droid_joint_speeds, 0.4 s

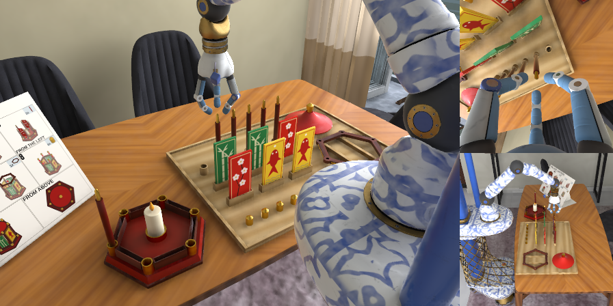R joints 2 40 17 90 -14 52 -10, 567 89 944, 1 0 -100, 86 50 1, 31, tips 0 -24 146, 20 12 146, -20 12 147. Torso joints 563. Base. Camera -162 483 1366, 71 -42 -57, -52 -86 -1

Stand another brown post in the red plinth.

[0.04, 0.05, 0.05, 0.01, -0.07, -0.04, 0.05, 0.78, 0.000, 0.000, 0.000, 0.000, 0.000, 0.000, 0.000, 0.000, 0.000, 0.000, 0.000, 0.000, 0.000]
